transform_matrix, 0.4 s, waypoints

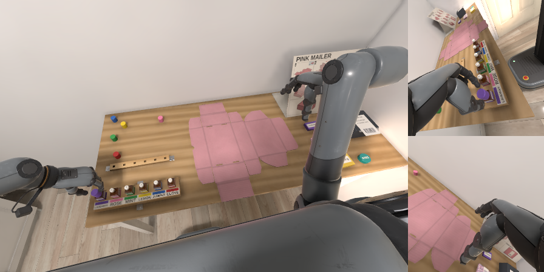R 436 -381 321, 0 0 -100, 100 0 0, 96, tips 17 -13 122, 29 106 123, 6 107 125, -18 107 121. L 377 336 102, -3 10 -99, -25 96 11, 18, tips 16 -23 123, 26 -70 125, 6 -43 74, -13 -40 67. Base. Camera 119 -15 713, 54 -12 -83, -21 -98 0
right matrix: 0.000 1.000 0.000 0.436 1.000 0.000 0.000 -0.381 0.000 0.000 -1.000 0.321; gripper: 0.096; thumb: 0.017 -0.013 0.122; index: 0.029 0.106 0.123; middle: 0.006 0.107 0.125; ring: -0.018 0.107 0.121
left matrix: -0.967 -0.252 -0.028 0.377 -0.253 0.962 0.102 0.336 0.001 0.106 -0.994 0.102; gripper: 0.018; thumb: 0.016 -0.023 0.123; index: 0.026 -0.070 0.125; middle: 0.006 -0.043 0.074; ring: -0.013 -0.040 0.067
base: 0.000 0.000 0.000

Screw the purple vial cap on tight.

right matrix: 0.000 1.000 0.000 0.436 1.000 0.000 0.000 -0.382 0.000 0.000 -1.000 0.321
left matrix: -0.735 -0.675 -0.058 0.376 -0.678 0.731 0.079 0.338 -0.012 0.097 -0.995 0.102; thumb: 0.017 -0.022 0.123
